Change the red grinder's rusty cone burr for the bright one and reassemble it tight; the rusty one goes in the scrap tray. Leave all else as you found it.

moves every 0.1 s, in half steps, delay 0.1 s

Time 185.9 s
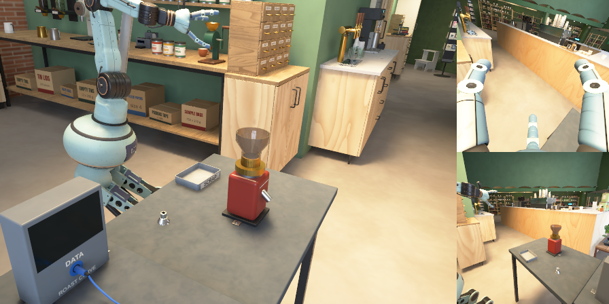C523 R476522629594514533528529408142t500418647i571541647m429541647e351506664

hold
B500499499
B502496497
B503492493
B505487489
B507483486
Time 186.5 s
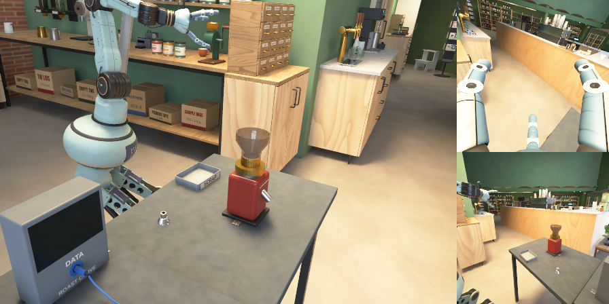C523 R476522627594514532527529408142t500418647i571541647m429541647e351506663

B508479483
B509476480
B510473477
B511470475
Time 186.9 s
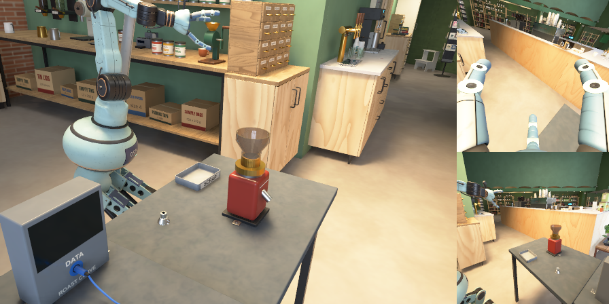C523 R479522613595514527522529407142t500418647i571541647m429541647e355506655

B512467472
B513465470
B513464470
B513463469
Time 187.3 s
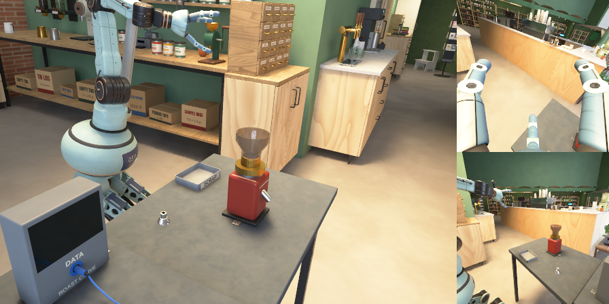C523 R480522590597514519514529405142t500418647i571541647m429541647e361506642

B514462468
B514462468
B514462468
B514462469
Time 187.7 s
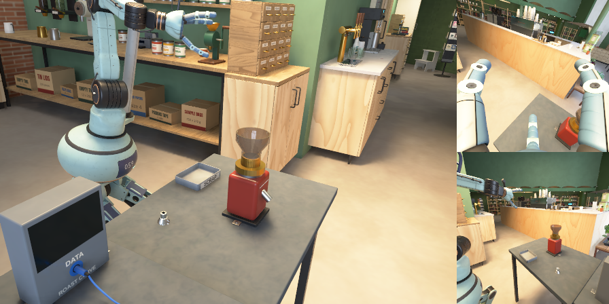C523 R480522563599514509505529405142t500418647i571541647m429541647e366506627

B513463470
B512466471
B512468473
B511470475
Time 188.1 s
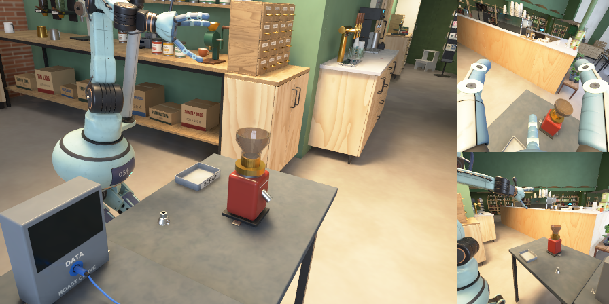C523 R477522538599514500496529405142t500418647i571541647m429541647e370506612

B510473477
B509477480
B508481483
B506484486
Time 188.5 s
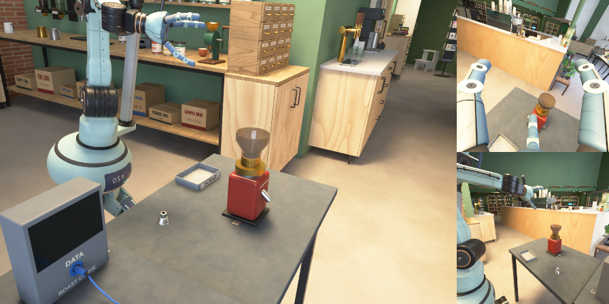C523 R473522517599514493489529405142t500418647i571541647m429541647e372506598

B505487490
B503492494
B501496497
hold
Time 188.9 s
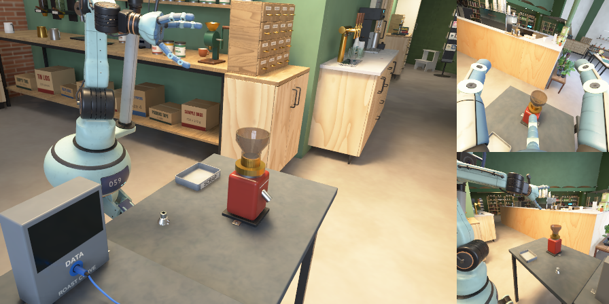C523 R471522510599514490486529405142t500418647i571541647m429541647e372506594

hold
hold
hold
R506512512504496505500t500508500i493496500m507496500
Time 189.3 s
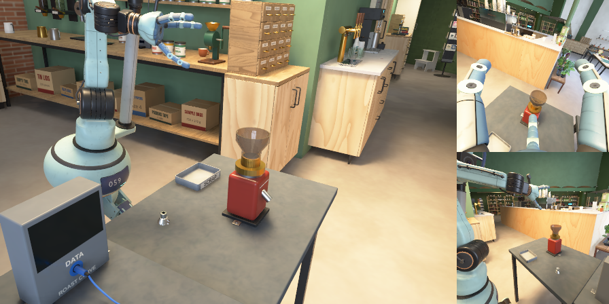C523 R471522510599514490486529405142t500418647i571541647m429541647e372506594

R512526525509492511500t500507501i496498501m504498501
R518538537515488518500t500511503i485492504m515492504
R523546543517486524500t500502499i497498499m503498499
R526552540517488529500t500500499i499499499m501499499
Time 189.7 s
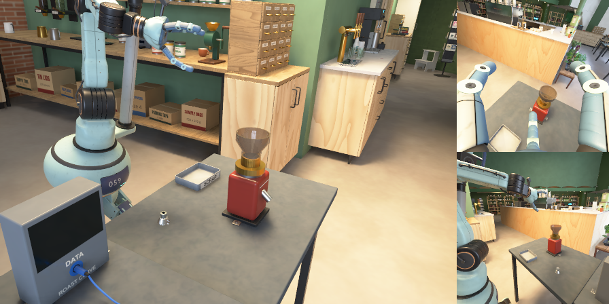C523 R474529516597524498489536407127t500428649i562536649m438536649e369505592

R527556531517490531500t500499498i502501497m498501497
R533558516516492536500t500502500
R538560498514498536500t500508502i488493502m512493502
R546558469509506536500t500501500i499500500m501500500
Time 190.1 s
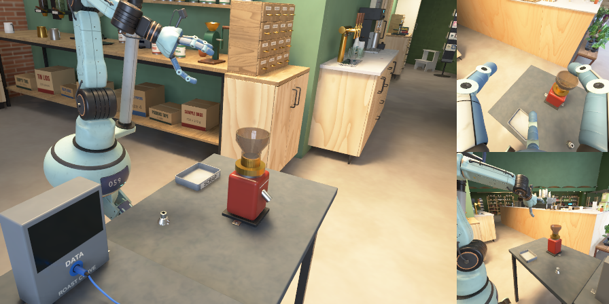C523 R481542522588547508485544411126t500428647i562535647m438535647e367502582

R554556447506510536500i501501500m499501500
R557550430503514531500
R555546419499518526500t500499499
R548542417495518521500
